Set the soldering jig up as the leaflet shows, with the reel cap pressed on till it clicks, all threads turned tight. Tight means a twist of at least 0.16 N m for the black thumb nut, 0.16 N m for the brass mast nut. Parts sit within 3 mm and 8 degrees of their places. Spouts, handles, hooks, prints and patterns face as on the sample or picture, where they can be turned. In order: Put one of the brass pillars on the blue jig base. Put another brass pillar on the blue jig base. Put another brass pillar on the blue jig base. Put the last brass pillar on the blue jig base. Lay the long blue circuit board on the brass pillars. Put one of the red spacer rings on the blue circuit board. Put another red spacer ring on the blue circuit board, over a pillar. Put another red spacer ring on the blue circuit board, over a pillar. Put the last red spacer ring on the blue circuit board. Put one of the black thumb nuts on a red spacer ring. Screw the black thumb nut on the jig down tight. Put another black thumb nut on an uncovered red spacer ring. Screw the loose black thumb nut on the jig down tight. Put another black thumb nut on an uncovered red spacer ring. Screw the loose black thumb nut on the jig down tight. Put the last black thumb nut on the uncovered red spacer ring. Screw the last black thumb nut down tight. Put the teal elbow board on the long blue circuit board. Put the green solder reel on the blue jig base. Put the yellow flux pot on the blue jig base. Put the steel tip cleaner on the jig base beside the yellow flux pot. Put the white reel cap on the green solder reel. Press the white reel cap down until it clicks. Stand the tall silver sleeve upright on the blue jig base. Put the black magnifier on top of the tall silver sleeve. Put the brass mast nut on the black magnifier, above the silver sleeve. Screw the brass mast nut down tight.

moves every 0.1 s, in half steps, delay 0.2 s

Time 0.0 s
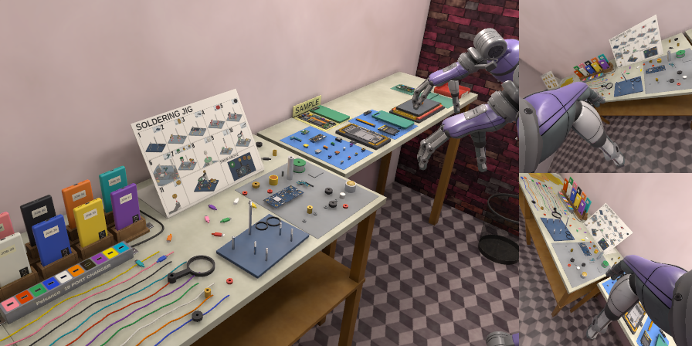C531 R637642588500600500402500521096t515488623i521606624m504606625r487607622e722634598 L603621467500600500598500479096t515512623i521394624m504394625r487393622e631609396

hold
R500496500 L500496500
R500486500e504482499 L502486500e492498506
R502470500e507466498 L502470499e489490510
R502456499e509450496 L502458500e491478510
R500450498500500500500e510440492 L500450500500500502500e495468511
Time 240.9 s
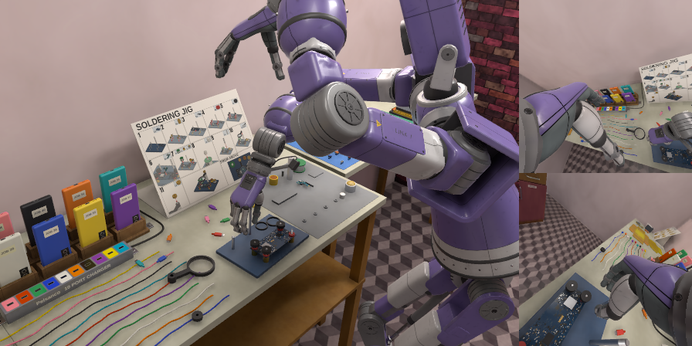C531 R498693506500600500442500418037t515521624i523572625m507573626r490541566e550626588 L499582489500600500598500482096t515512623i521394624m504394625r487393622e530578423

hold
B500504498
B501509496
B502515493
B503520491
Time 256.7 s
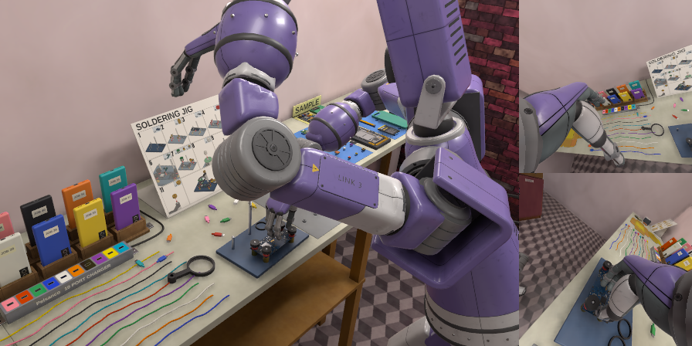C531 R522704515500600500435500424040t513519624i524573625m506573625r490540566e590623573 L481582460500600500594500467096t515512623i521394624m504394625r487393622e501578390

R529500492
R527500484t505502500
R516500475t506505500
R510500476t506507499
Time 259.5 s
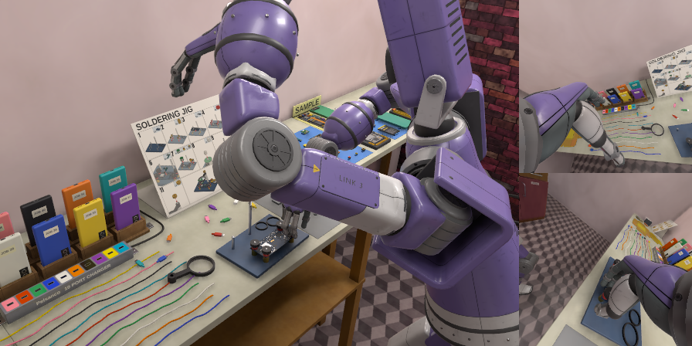C531 R532704519500600500435500424039t515522624i524573625m507577626r490540566e599621575 L481582460500600501594500467096t515512623i521394624m504394625r487393622e501578390

R471500483
R463502450i499495500m500501501
R482500455i500499500m500501500
R507500479
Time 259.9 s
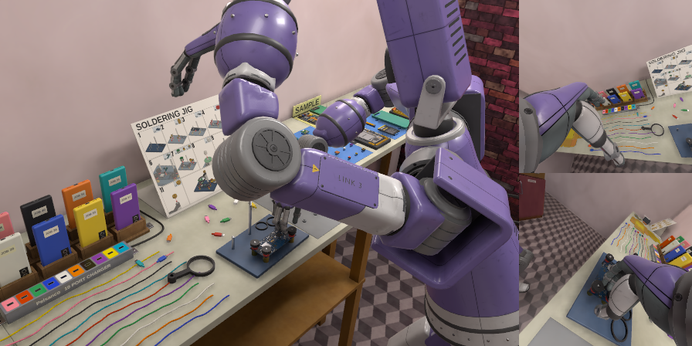C531 R526704521500600500435500424038t515520624i524574626m506572625r490540566e595621574 L481582460500600500594500466096t515512623i521394624m504394625r487393622e501578390

R525498492
R527500484t504503500
R516500475
R512500476t505506500
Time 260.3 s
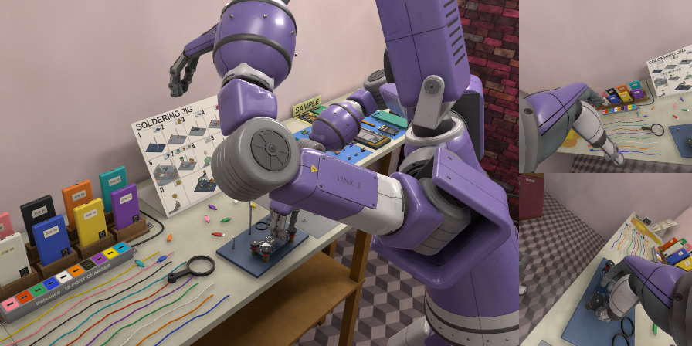C531 R525704515500600501435501424041t512517624i524573626m506573625r490540566e592622574 L481582460500600500594500466096t515512623i521394624m504394625r487393622e501578390

R534500506t503508499
R554500540t501508499
R537500542t499503499
R497500522t498499500e502490500
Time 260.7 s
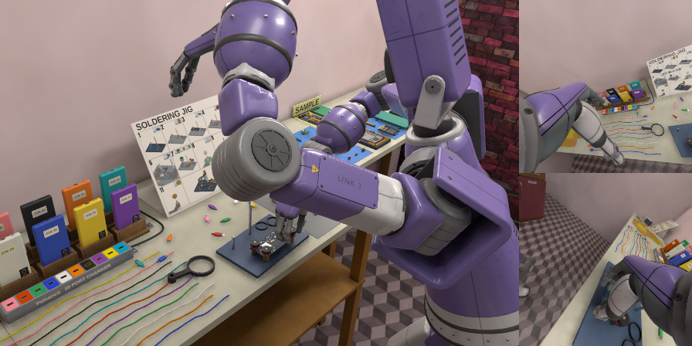C531 R531704514500600501435501424037t517521624i524573626m506573625r490540566e599622575 L480583460500600501594500467096t515512623i521394624m504394625r487393622e501578390

R466502521e477492501
R458500529t499498501m499494499
R468502529m499494499
R480498522
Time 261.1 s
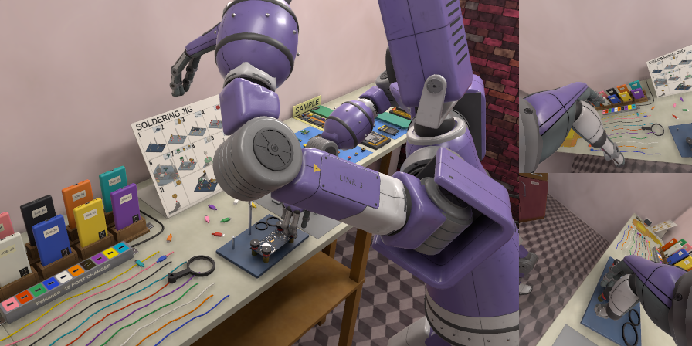C531 R530704519500600500435500424038t516522624i524574626m507576626r490540566e598620575 L481582460500600501594500467096t515512623i521394624m504394625r487393622e501578390

R496500491i499496499m500501500
R505500462i499495499m500501500
R507500463
Ri500499500
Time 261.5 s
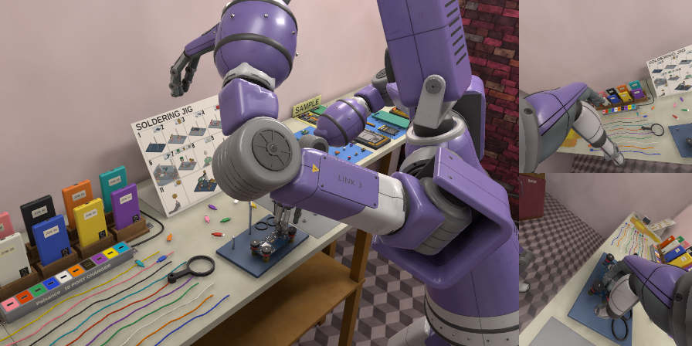C531 R527704522500600500435500424038t515521625i524575626m506572625r490540566e596620575 L481582460500600500594500467096t515512623i521394624m504394625r487393622e501578390

R500500498i500501500
hold
hold
hold
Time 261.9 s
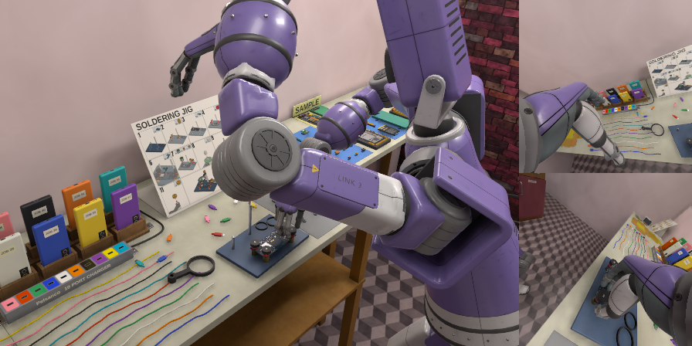C531 R528704517500600500435500424037t515521625i523572625m506573625r490540566e595621574 L481582460500600500594500467096t515512623i521394624m504394625r487393622e501578390

R475500492
R458500486
R474500490
R505500495t500503499
R523500491t501505499
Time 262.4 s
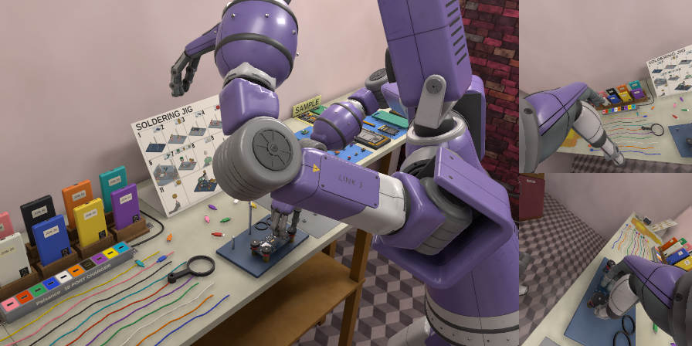C531 R524704516501600500435501424041t515517625i523573625m506573625r490540566e591622574 L481582460500600500594500467096t515512623i521394624m504394625r487393622e501578390

R525500483t503505499
R516500475
R512500476t505507499
R534500506t503510499
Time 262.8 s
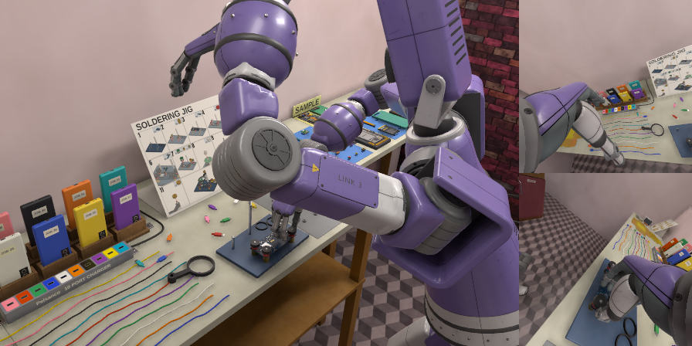C531 R526704515500600501435501424042t512516625i523573625m506573625r490540566e592622574 L481582460500600500594500466096t515512623i521394624m504394625r487393622e501578390

R554498540t501510499
R537500542t499503500
R499500522t499498500e502490500
R469502519t498496500
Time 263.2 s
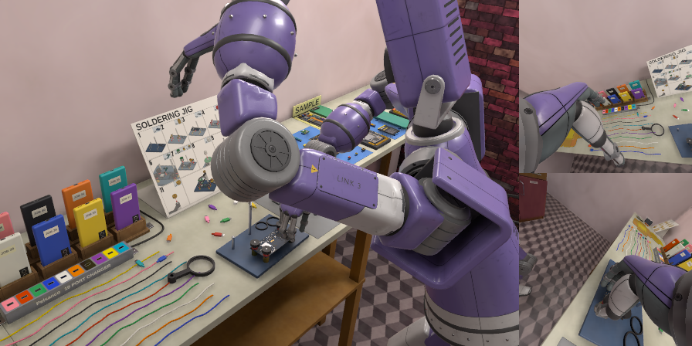C531 R533704515500600500435501424035t517523624i523573625m506573625r490540566e599622575 L480583460500600501594500467096t515512623i521394624m504394625r487393622e501578390

R458502529m500494499
R468502531m500494499
R480500522t500499501i500498500m500498500
R496500489i500496500
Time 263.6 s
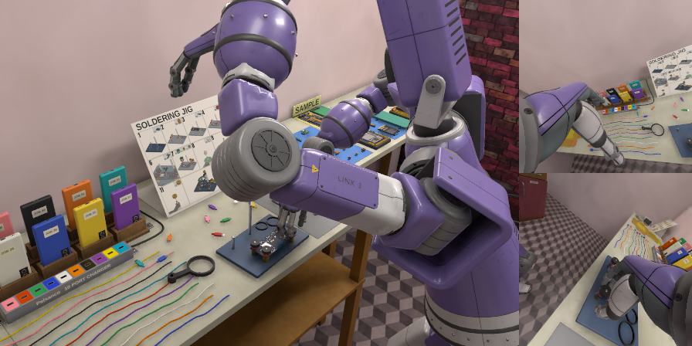C531 R529704520500600500435500424039t515521624i524575625m506574625r490540566e598620575 L481583460500600500594500467096t515512623i521394624m504394625r487393622e501578390

R505500462i500495500m500501500
R506500465
Ri500499500
R501500496i500501500
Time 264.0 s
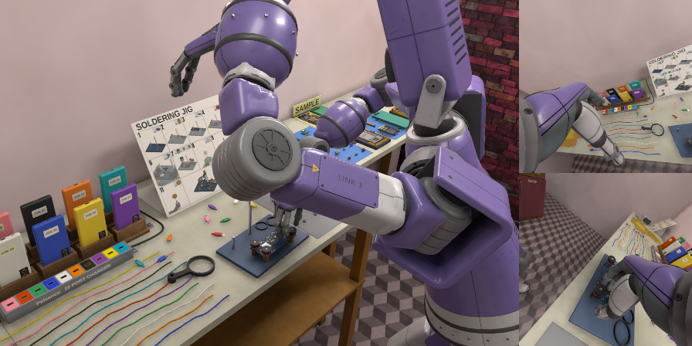C531 R528705519500600500435500424038t515520625i524573625m506573625r490540566e595621574 L481582460500600500594500467096t515512623i521394624m504394625r487393622e501578390

hold
hold
R500500500500484500500t500504500i500497500m500498500
R502500500500466500500t500505499i500498500m500499500
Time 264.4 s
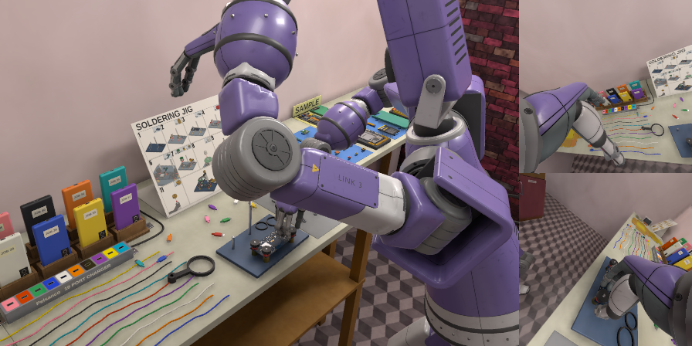C531 R528705517500600500435500424038t515520625i524573625m507573625r490540566e595621574 L481582460500600500594500467096t515512623i521394624m504394625r487393622e501578390

R500500502500446500500t501514497i499493499m500494499r500500498
R500500502500430500500t500502500i500499500m500499500r500499500
R500500500498418500500t500508498i500495499m500496499r500500499e445508489
R499500498498416500500t499494501i501502500m500501500r500500501
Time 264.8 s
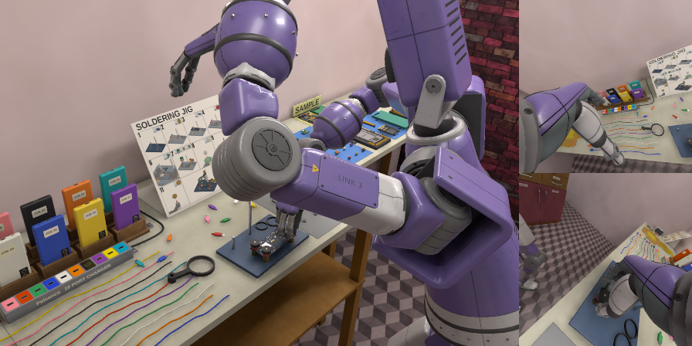C531 R528705517500600501453501412030t515526624i523570625m507571625r490540566e592621574 L481582460500600500594500467096t515512623i521394624m504394625r487393622e501578390

R498498500500414500500m500500501
R498498500500418500500t499496501i500500501m500499501
R500500500500444500500i500492501m500493501
Rt500502500i500499500m500499500
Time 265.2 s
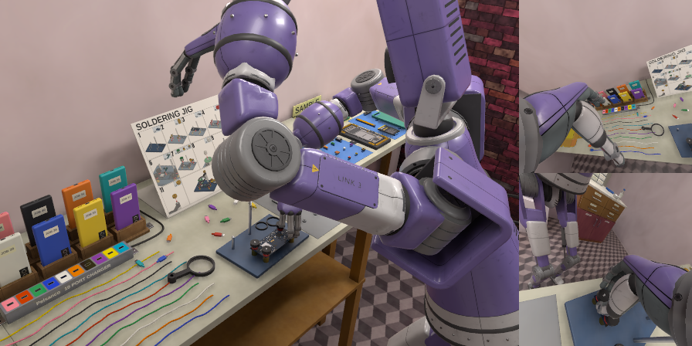C531 R528704517500600500509500400029t515525624i524569625m507569625r490540566e580623571 L481582460500600500594500467096t515512623i521394624m504394625r487393622e501578390

Rt501513497i499496498m500495498r500500499
Rt500504500i500495500m500496500r500500501
Rt500503500i500496500
Rt500499500i500501500m500501500r500500501
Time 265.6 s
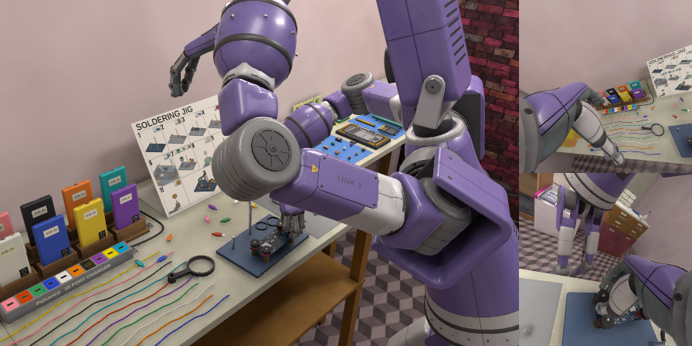C531 R528704517500600500533499406024t515527624i524565625m507566625r490540566e575625569 L481582460500600500594500467096t515512623i521394624m504394625r487393622e501578390

Rt501512497i499497498m499497498r500500498
Rt502522493i498492497m499492496r500500497
Rt503526490i498488496m499489495r500500497
Rt503524491r500500497
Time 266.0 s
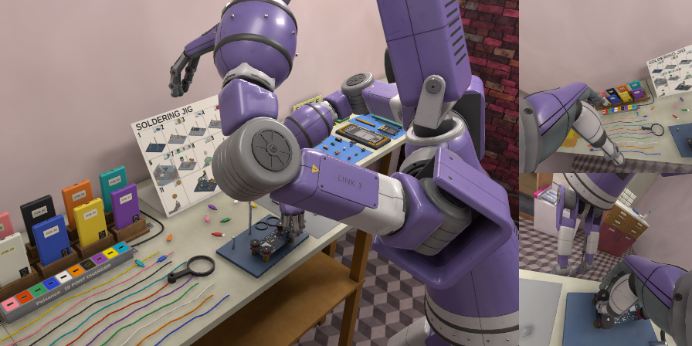C531 R528704517500600500533500406020t515529624i524564625m506563625r490540566e575625569 L481582460500600500594500467096t515512623i521394624m504394625r487393622e501578390

R500500498500506500500t503525491i498486496m500488495r500500497
R500500498500514500500r500500497e509492504
R500498498500528500500r500500497
R500500498500542500500r500501497
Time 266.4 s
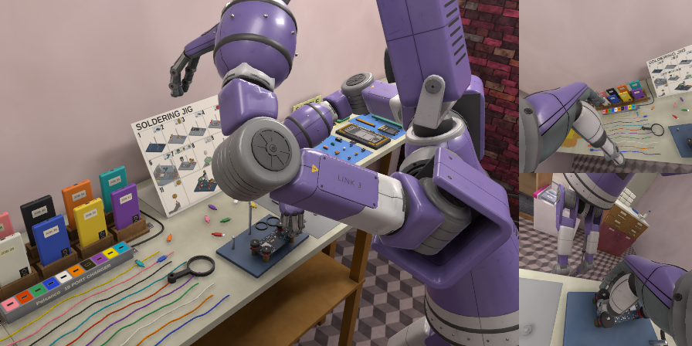C531 R528704517500600500532500405017t515531623i523564625m506562624r490540562e575625569 L481582460500600500594500467096t515512623i521394624m504394625r487393622e501578390

R500500498500552500500
R500500498500556500500t503526490m499490496r500501497
R500500498500558500500
R500500498500558502500e540486512
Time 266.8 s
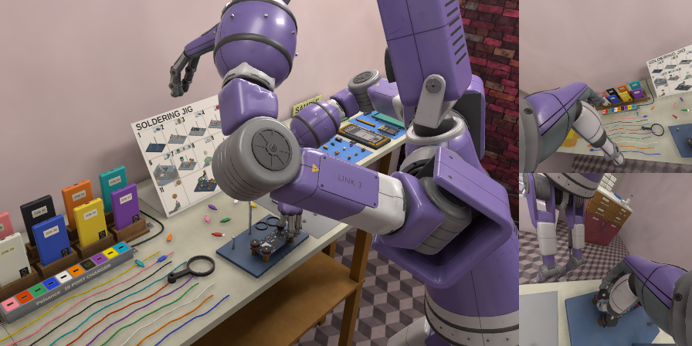C531 R528704517500600500505500400016t515531624i523563625m506561624r490541558e581623571 L481582460500600500594500467096t515512623i521394624m504394625r487393622e501578390

R500500498500558502500t504526490r500501499
R500500498500558500500
R500500498500558500500
R500500498500558500500
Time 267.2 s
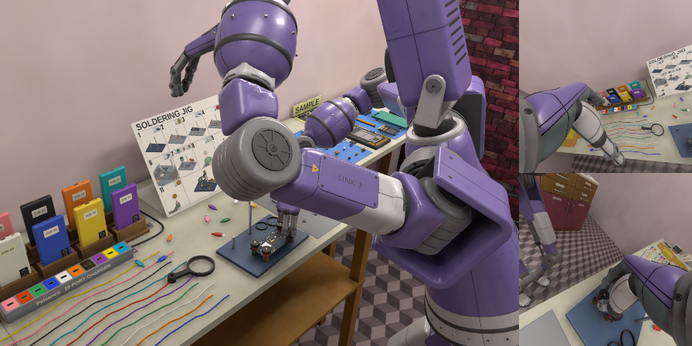C531 R528704517500600500465500406016t514531624i523563625m505561624r490542556e589621574 L481582460500600500594500467096t515512623i521394624m504394625r487393622e501578390

R500500498500558500500
R500500498500558500500
R500500498500558500500
R499500498500558500500
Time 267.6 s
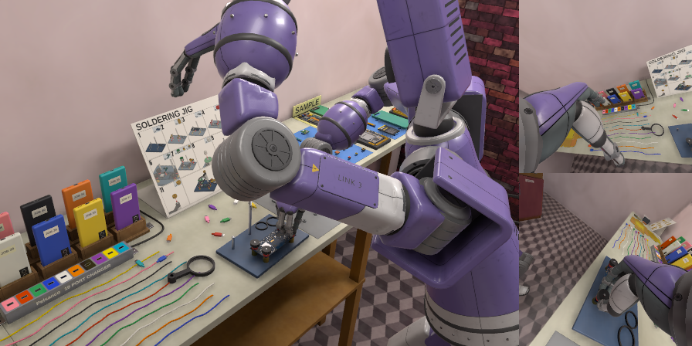C531 R528704517501600500430500428016t514531624i523563625m505561624r490542556e595620575 L481582460500600500594500467096t515512623i521394624m504394625r487393622e501578390

R499500498502558500500
R499500498502558500500
R498500500501548502500
R498500500500528502500
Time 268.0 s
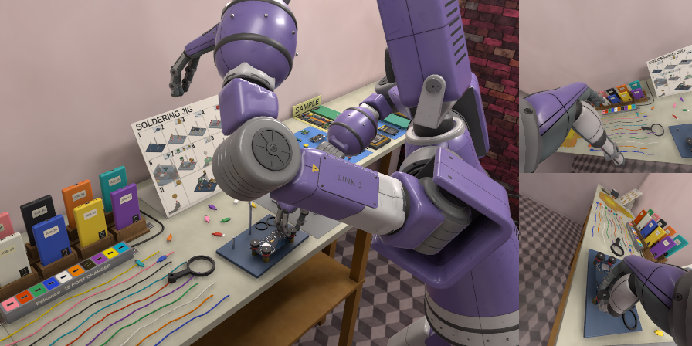C531 R528704517501600500408501462016t513531624i523562625m505561625r490542556e600626574 L481582460500600500594500467096t515512623i521394624m504394625r487393622e501578390

hold
Rt508526490i498488495r500501500
hold
Rt505515496i499493498m500494498
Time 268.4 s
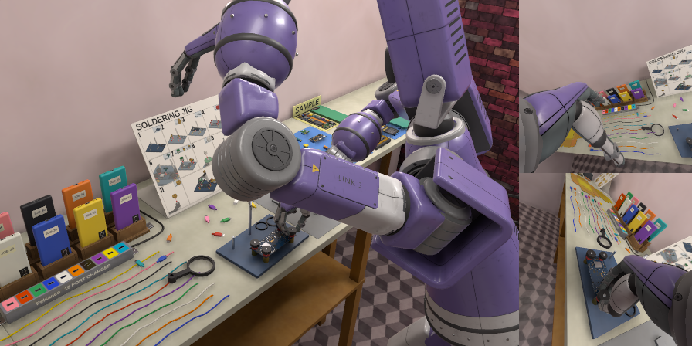C531 R528704517500600499401500483016t512531624i523562625m505562625r490542556e600629573 L481582460500600500594500467096t515512623i521394624m504394625r487393622e501578390

R498500500502502500500t500502500i500499500m500499500r500499500
Rt499499500i500501500m500501500
Rt500499500i500502500m500502500
R500500500500482498500t500499499i500502500m500502499
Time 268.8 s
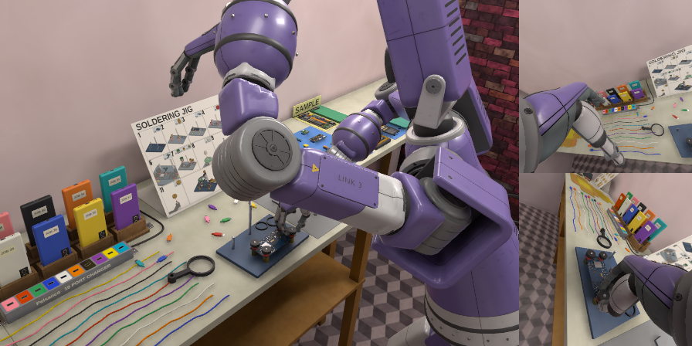C531 R528704517500600499401500484018t512530624i523563625m505562625r490543556e600629573 L481582460500600500594500467096t515512623i521394624m504394625r487393622e501578390

R502502500500450498500t501499499i500503500m500503499e499472506
R502500500500428500500t502495500i500505500m500506500r500499503
R500500502500426500500t503496500r500499505e478456507
R500500502500432500500t502497501m501504501r500498506
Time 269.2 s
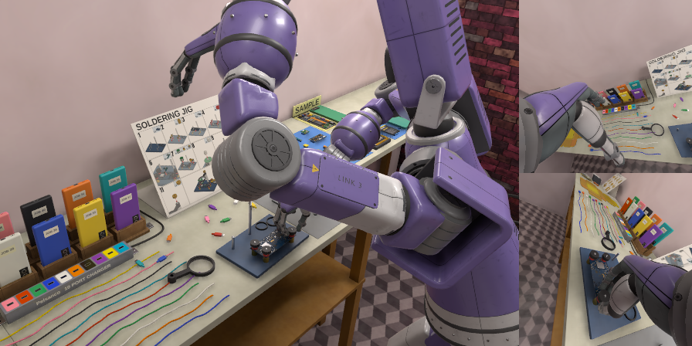C531 R529705517501600500407501463023t512527623i523565625m505565624r490542556e600625574 L481582460500600500594500467096t515512623i521394624m504394625r487393622e501578390

R498500501500438500500i500502500r500499506
R500500502500438500500t501500500r500499505
R500500502500440500500t501500500
R500498500500438500500r500500502e477516494
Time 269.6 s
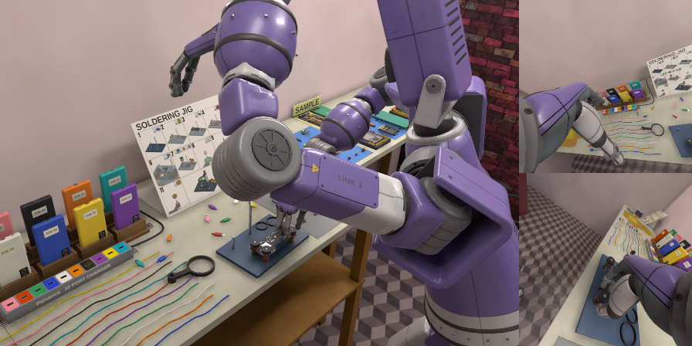C531 R528705517500600500430501428031t514524624i523569625m506570625r490540562e594619575 L481582460500600500594500467096t515512623i521394624m504394625r487393622e501578390

R502500499498428500500
R502500499498412500500
R499498498498404500500
R499498498500402500500m500499500e422508475
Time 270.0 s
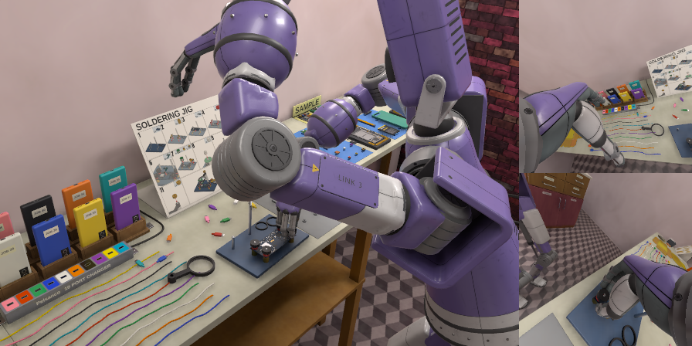C531 R529705518500600501469501405032t515523624i523570625m506570625r490540566e588621573 L481582460500600500594500467096t515512623i521394624m504394625r487393622e501578390

R500500500500430500500t500506500i501494500m500493500
Rt500511500i501489500m500489500
Rt501506499i500498500m500497499
Rt502516495i499494498m500493497r500501498
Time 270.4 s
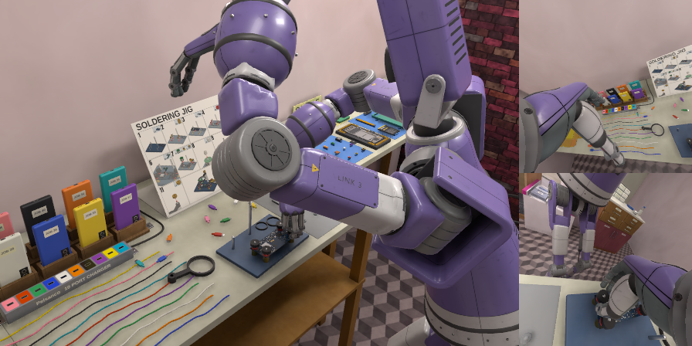C531 R528704517500600500530500405030t515524624i523569625m506569625r490540566e575623569 L481582460500600500594500467096t515512623i521394624m504394625r487393622e501578390

Rt503527489i498489495m499489493r500500497
Rt504531487i498486495m499485493
Ri498486495r500500497
Rr500500497
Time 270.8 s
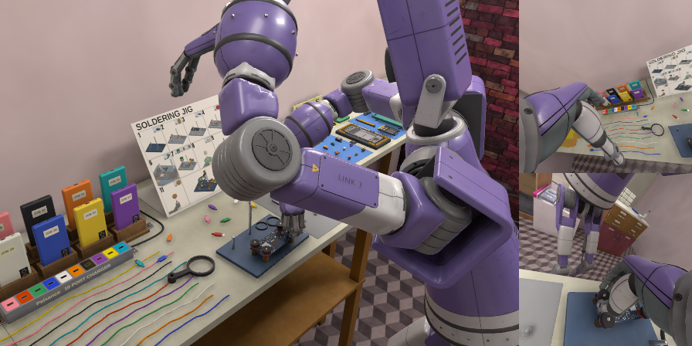C531 R528704518500600500532500405018t515531623i524564625m506563624r490541564e574623569 L481582460500600500594500467096t515512623i521394624m504394625r487393622e501578390

hold
R500498498500506500500r500500497
R500498498500516500500
R500498498500534500500
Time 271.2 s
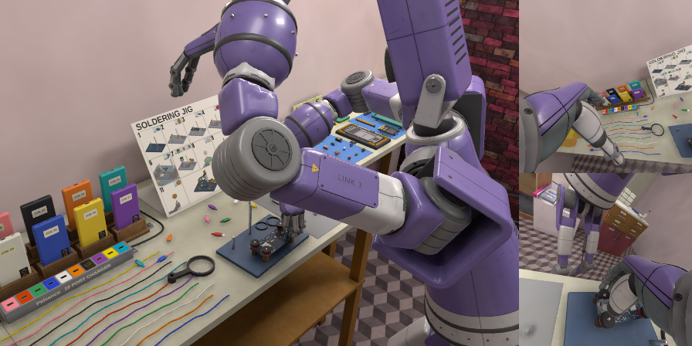C531 R528705518500600500532500405016t514532623i524563624m506563624r490540561e574623569 L481582460500600500594500467096t515512623i521394624m504394625r487393622e501578390

R500498498500550500500r500501498
R500500498500562500500e547490517
R500500498500564502500
R500498498500564502500t508530487r500501499
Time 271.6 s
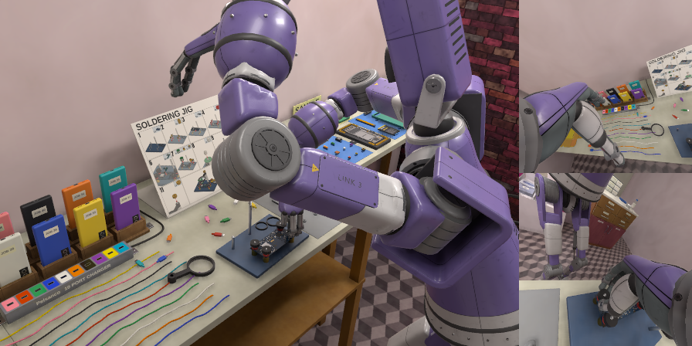C531 R528705518500600500512500401016t513532623i524563624m506563624r490541558e580623571 L481582460500600500594500467096t515512623i521394624m504394625r487393622e501578390

R500498498500564500500
R499500498500564500500
R498500500500562500500t511530488m499485494r500501499e526486504
R499500498500562500500
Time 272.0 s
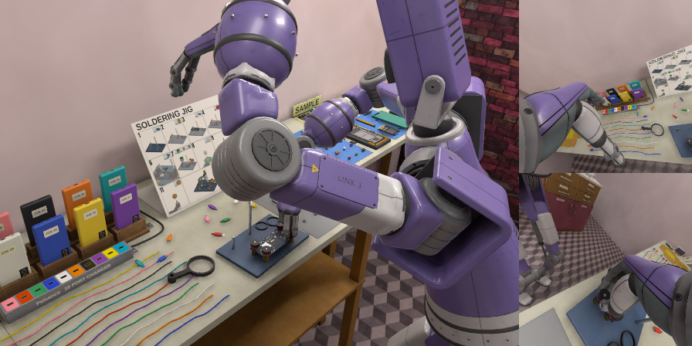C531 R529705517500600500467500406016t510532623i524562624m506563624r490542557e589621574 L481582460500600500594500467096t515512623i521394624m504394625r487393622e501578390

R499500498500562500500e534512502
R499498498498546501500t514530487i497488496
R498498500500524502500
R498498500500508500500
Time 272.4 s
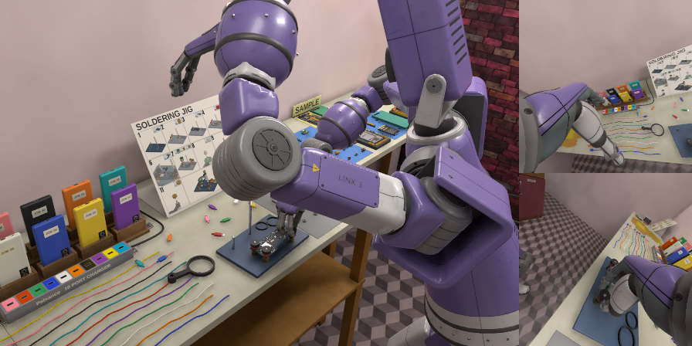C531 R529705517500600500431501428015t508532623i524560624m505563624r490543556e595620574 L481582460500600500594500467096t515512623i521394624m504394625r487393622e501578390

R500500498t516531486i497487495m501488494
R500500498500500500500
Rt517531487
R500500498
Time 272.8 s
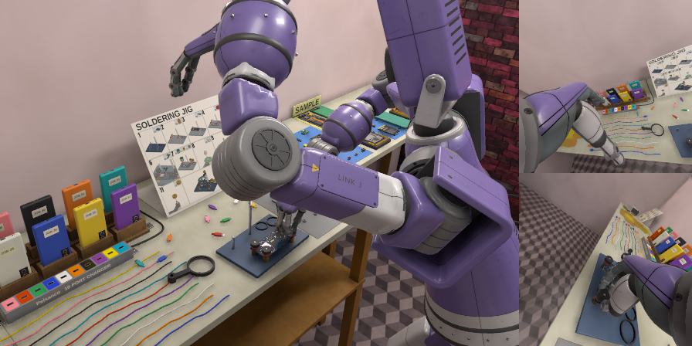C531 R528704517500600500424500435014t508532623i525561624m505561624r490543556e597621575 L481582460500600500594500467096t515512623i521394624m504394625r487393622e501578390

Rt517531486i496486495
hold
Rt509516495i498493498m500494498
R503498497500502498500t499500500i500499500m500499500
Rt500499500i501500500m500501500
Rt501499500i500501500m500501500
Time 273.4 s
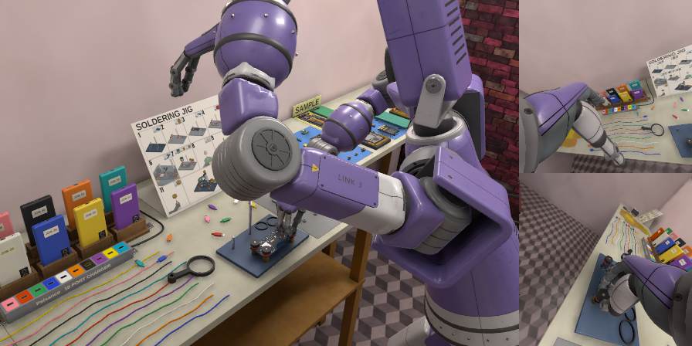C531 R528704518499600500424499435015t510532623i524562625m506561624r490543556e597621575 L481582460500600500594500467096t515512623i521394624m504394625r487393622e501578390

Rt502499499i500502499m500502499
Rt502499500i500503500m500502500
Rt504491500i500510500m500509500r500498504
Rt506490501i499509501m500511500r500499505
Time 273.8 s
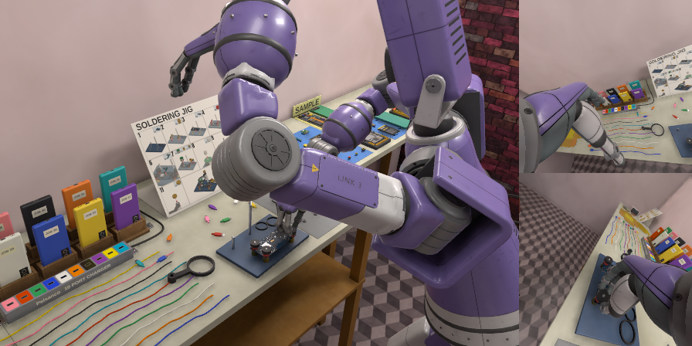C531 R528704517499600500424500436020t508528623i525563625m506563625r490543556e598621574 L481582460500600500594500467096t515512623i521394624m504394625r487393622e501578390

Rt505493501i499505501m500509500r500499506
Rt503498501i499501501m500502501r500499506
Rt501501500r500499505
hold
